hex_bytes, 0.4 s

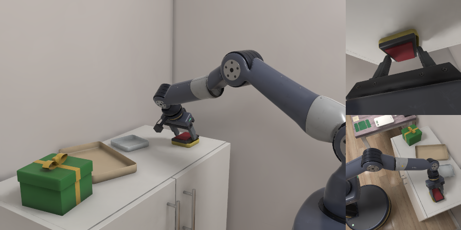R 52 456 1382, 33 79 52, -84 -1 55, 67. Camera 494, 0 26 96, 100 -1 0

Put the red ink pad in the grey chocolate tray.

78C8327297BB8007A57AF
